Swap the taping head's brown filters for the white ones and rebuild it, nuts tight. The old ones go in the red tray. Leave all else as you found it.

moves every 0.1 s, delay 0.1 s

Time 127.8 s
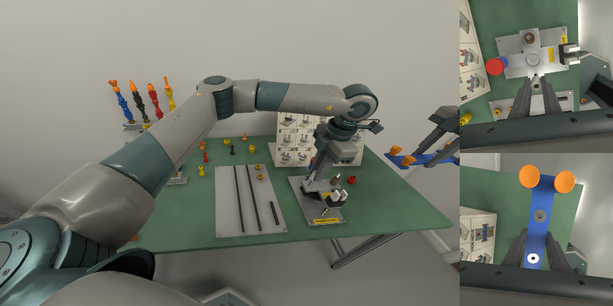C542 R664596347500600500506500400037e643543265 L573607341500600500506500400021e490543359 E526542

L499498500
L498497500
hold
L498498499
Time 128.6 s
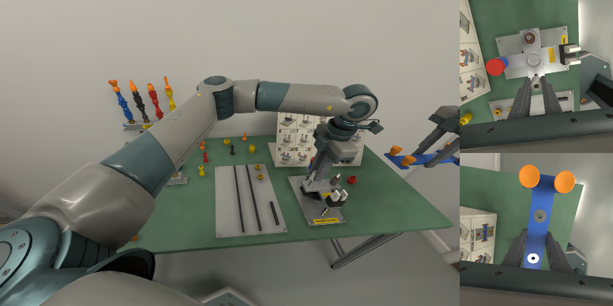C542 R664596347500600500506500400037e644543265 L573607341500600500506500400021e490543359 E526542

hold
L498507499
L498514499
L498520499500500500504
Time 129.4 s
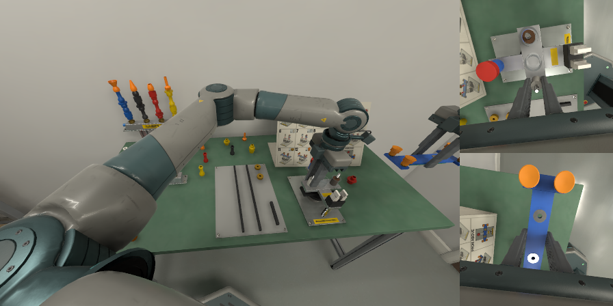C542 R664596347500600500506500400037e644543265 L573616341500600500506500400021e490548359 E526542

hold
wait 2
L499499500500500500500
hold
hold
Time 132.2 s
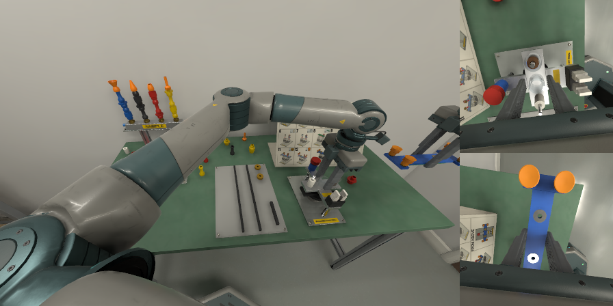C542 R664596347500600500506500400037e644543265 L584616342500600500506500400045e500549354 E526542

hold
hold
hold
hold
L499493500501500500494
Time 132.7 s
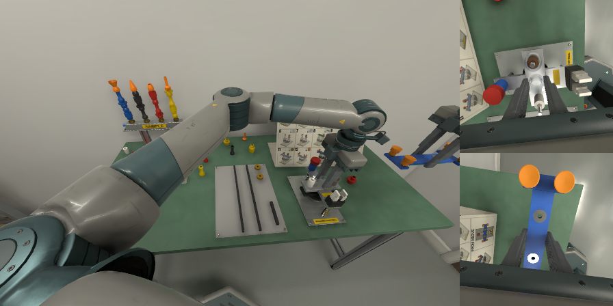C542 R664596347500600500506500400037e643543265 L584616342500600500507500400031e500549354 E526542

L499484500
L499470499
L499456499
L495453498
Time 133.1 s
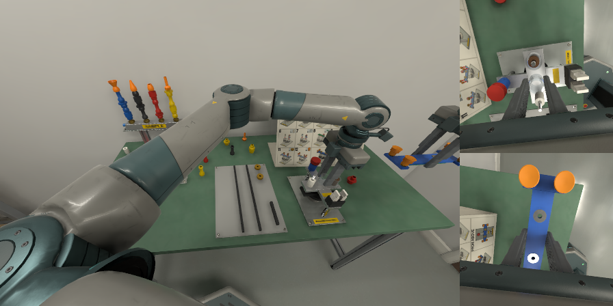C542 R664596347500600500506500400037e643543265 L584612342500600501507501400031e500546354 E526542

L490459498
L479474497
L469488497
L468504497499500500500
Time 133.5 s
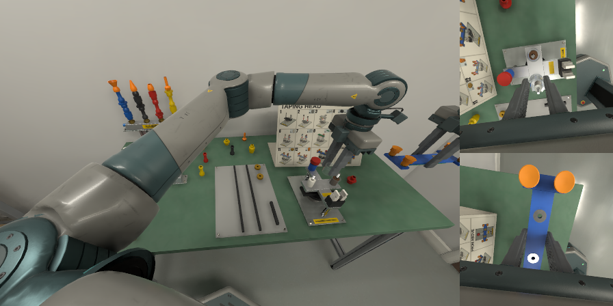C542 R664596347500600500506500400037e643543265 L582598342500600501507501400031e498538355 E526542

L476518498
L487525498
L495525499
L498518499
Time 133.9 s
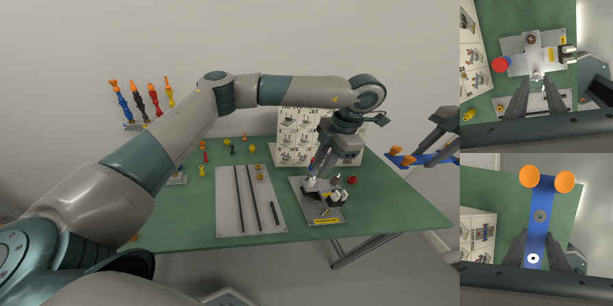C542 R664596347500600500506500400037e644543265 L574602341500600500507500400031e491541359 E526542

L498509500
L498502499
hold
hold
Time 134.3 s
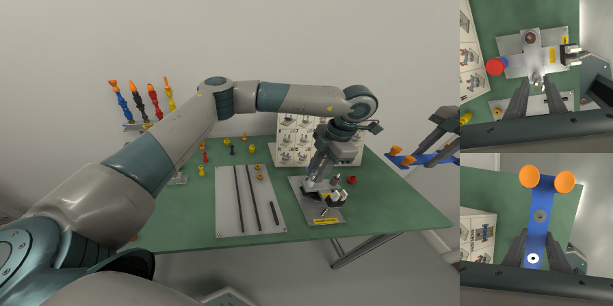C542 R664596347500600500506500400037e643543265 L573607341500600500507500400031e490544359 E526542

hold
L499500499
L499501500
L498502500
L498503499
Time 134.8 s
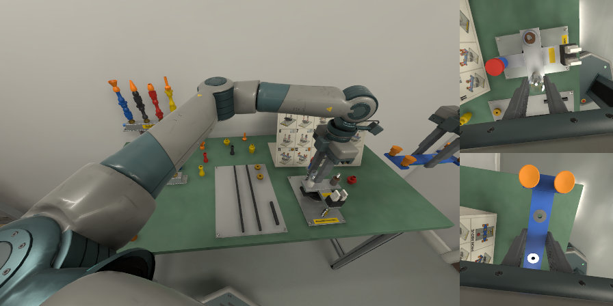C542 R664596347500600500506500400037e643543265 L573607341500600500507500400031e490544359 E526542

L498504499
L499505499
L499506499
L499506500
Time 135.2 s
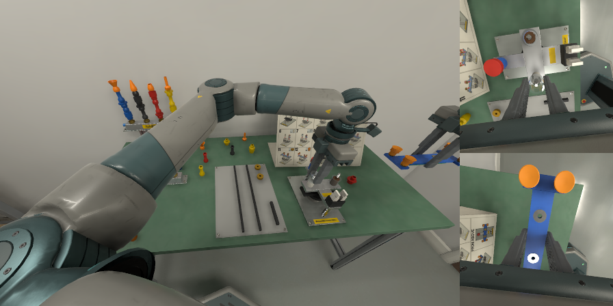C542 R664596347500600500506500400037e644543265 L573609341500600500507500400031e490545359 E526542

L498505500
L498505500
L498505499
L498505499
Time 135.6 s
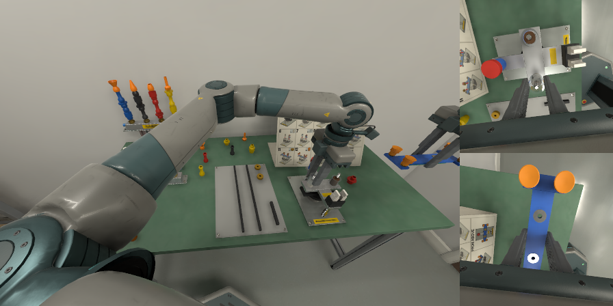C542 R664596347500600500506500400037e644543265 L573611341500600500507500400031e490546359 E526542

L498505499
L498505499
L499505499
L499505499
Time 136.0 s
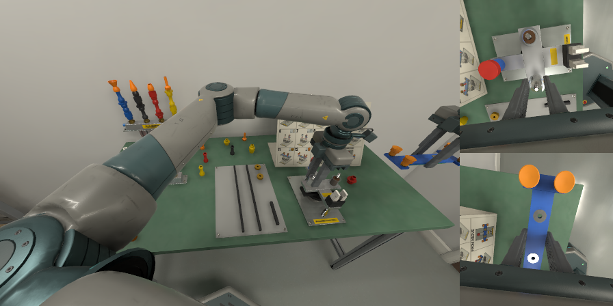C542 R664596347500600500506500400037e644543265 L573614341500600500507500400031e490548359 E526542

L499505499
L498505499
L498504500
hold
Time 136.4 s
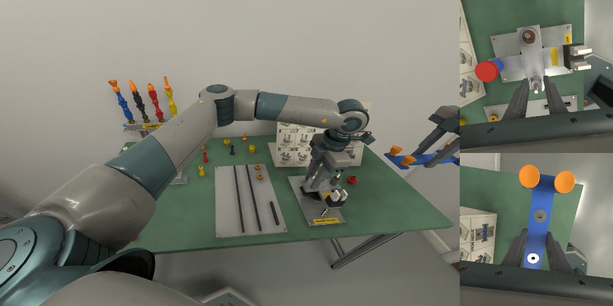C542 R664596347500600500506500400037e644543265 L573616341500600500507500400031e490549359 E526542

hold
L499500500500500500514
hold
hold
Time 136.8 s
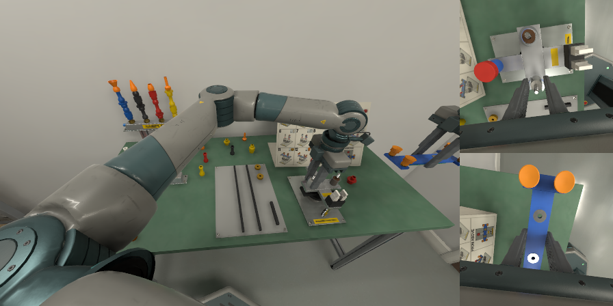C542 R664596347500600500506500400037e644543265 L573616341500600500507500400040e490549359 E526542

hold
L500498499
L506498499
L515498500
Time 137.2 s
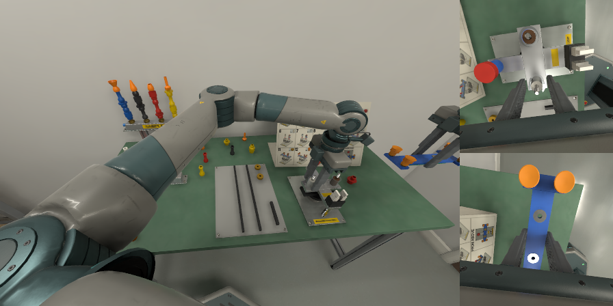C542 R664596347500600500506500400037e644543265 L574617341500600500507500400045e490549359 E526542

L527498501
L537498502
L542498503
L540498503501500499500
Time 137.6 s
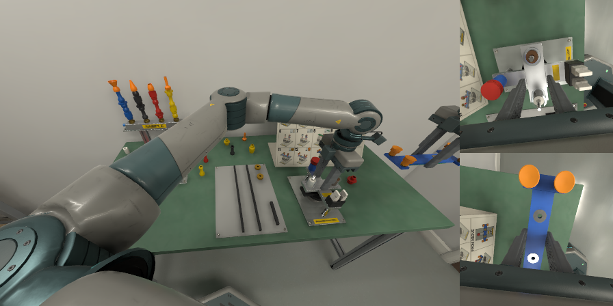C542 R664596347500600500506500400037e644543265 L584616342499600499507499400045e498549355 E526542

L532499502
L522499501
L511499500
hold
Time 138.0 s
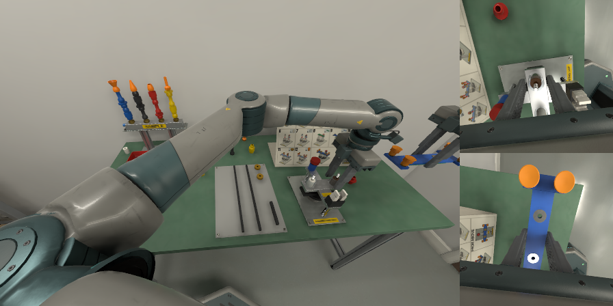C542 R664596347500600500506500400037e643543265 L595616343499600500507500400045e509549348 E526542

hold
hold
L498498500500500500482
hold
hold
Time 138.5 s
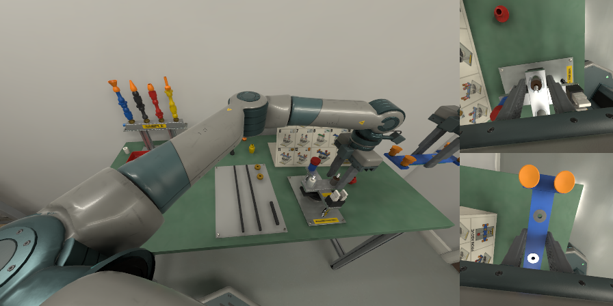C542 R664596347500600500506500400037e643543265 L595616343500600500507500400033e510549348 E526542

L499499499
L499497499
L499489499500500499494
L498478499
L498462499
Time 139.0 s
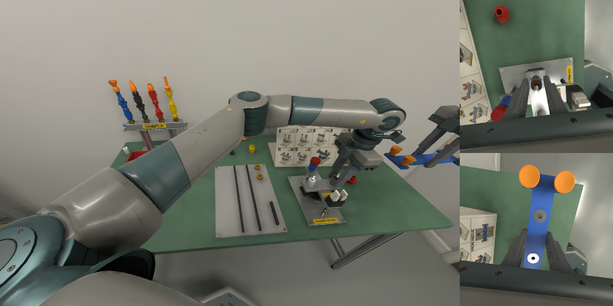C542 R664596347500600500506500400037e643543265 L596616343500600500507500400031e510549347 E526542

L497453499
L491456499
L484468498
L473487497
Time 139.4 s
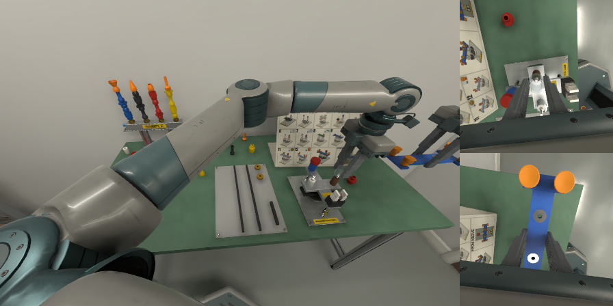C542 R664596347500600500506500400037e643543265 L595602343501600500507500400031e509541347 E526542

L467504497500500501500
L472524498
L482538498
L493541498
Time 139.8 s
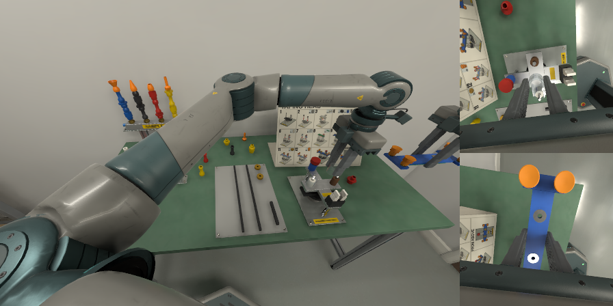C542 R664596348500600500506500400037e644543265 L586601342500600501507501400031e501540353 E526542

L497535498
L499525499
L498516499
L498508500
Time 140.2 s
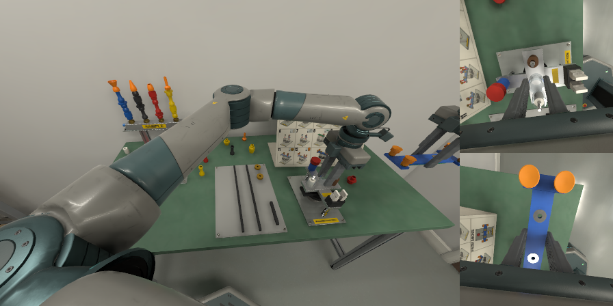C542 R664596347500600500506500400037e643543265 L584614342499600500507500400031e500548354 E526542

L498502500
hold
hold
L499500500500500500514
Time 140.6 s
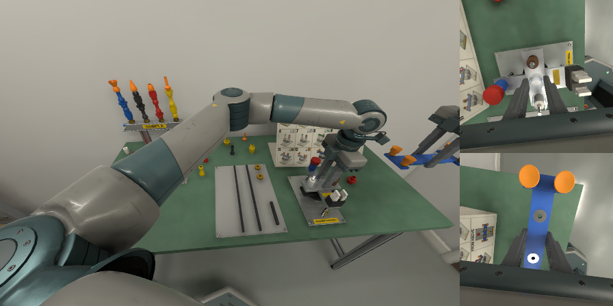C542 R664596347500600500506500400037e644543265 L584616342500600500507500400031e500549354 E526542

hold
L499499499
L498498499
L499498499
L504498500
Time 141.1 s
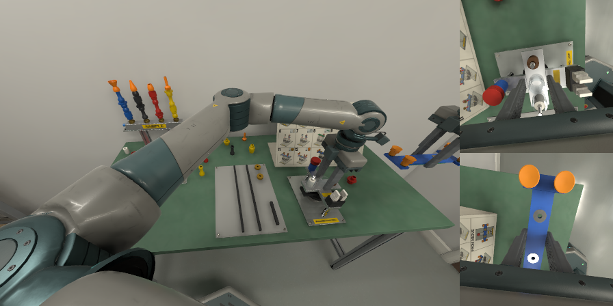C542 R664596347500600500506500400037e643543265 L584617342500600500507500400045e500549354 E526542

L512498500
L521498501
L526498501
L523498501
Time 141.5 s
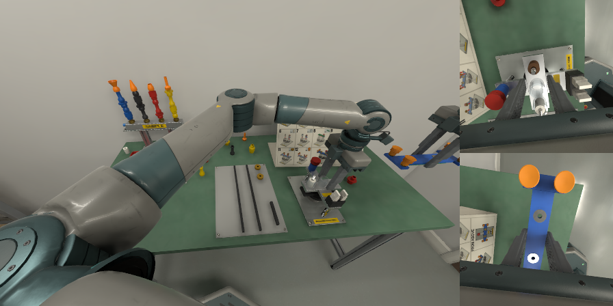C542 R664596347500600500506500400037e644543265 L588616342500600500507500400045e504549352 E526542

L517498501
hold
hold
hold
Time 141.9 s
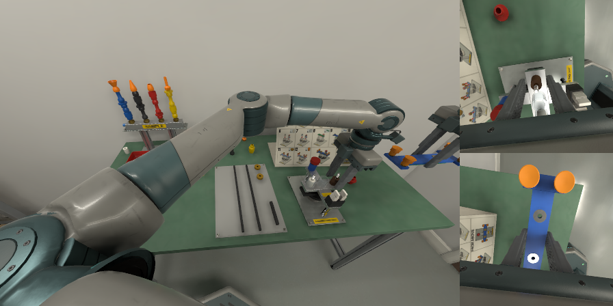C542 R664596347500600500506500400037e643543265 L595616343499600500507500400045e510549348 E526542

hold
L499499499
L499499499500500499472
hold
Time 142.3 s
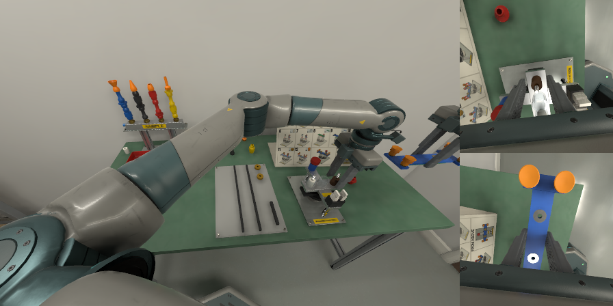C542 R664596347500600500506500400037e643543265 L596616343500600500507500400045e510549347 E526542

hold
hold
L498497499
L498488499500500500494
L498475499
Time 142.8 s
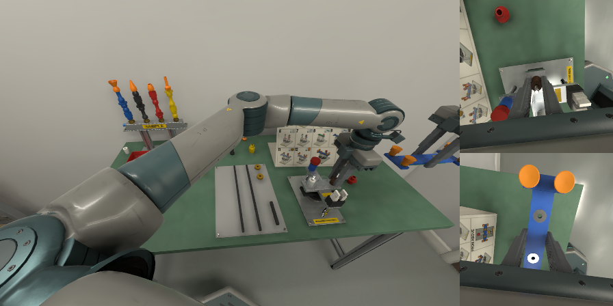C542 R664596347500600500506500400037e643543265 L596616343500600500507500400021e510549348 E526542

L499457499
L497448499
L493453500500501500500
L485467502500503500500
